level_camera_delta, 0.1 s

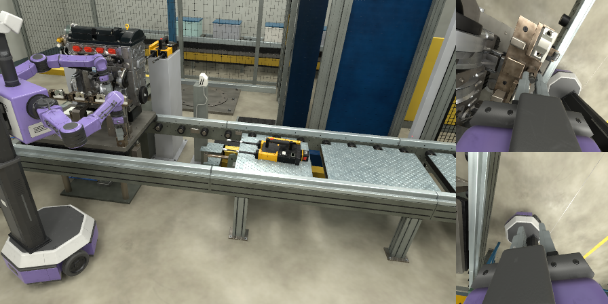R -546 822 1513, -1 100 0, 43 0 -90, 30. L -747 773 2028, 21 98 2, 12 0 -99, 15. Base. Camera 1247, 2 51 86, 100 -4 0

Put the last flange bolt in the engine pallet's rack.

R500500500500500500500 L500510500500500500485
